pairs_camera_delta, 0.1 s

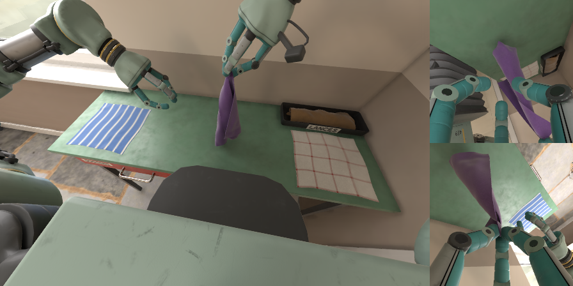R 35 -173 337, -48 42 77, -88 -22 -43, 0, tips 0 -10 148, 4 4 149, -6 4 148. L -138 -135 439, 66 51 54, 18 -81 55, 32, tips 0 24 147, 21 -12 147, -21 -12 147. Base. Head 10 56. Camera 1243, 0 -56 -83

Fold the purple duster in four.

R: position x=+10 y=-16 z=-1 rotation rx=-0.8 ry=+2.2 rz=-0.4 grip=+49 thumb thumb_x=+0 thumb_y=+34 thumb_z=-24 index index_x=-37 index_y=-24 index_z=-41 middle middle_x=+36 middle_y=-22 middle_z=-37 | L: position x=+30 y=+11 z=+36 rotation rx=-2.0 ry=+10.5 rz=-7.3 grip=+1 index index_x=+0 index_y=+0 index_z=+0 middle middle_x=+0 middle_y=-1 middle_z=+0 | base forward=+0 left=+0 turn_left=+0.0
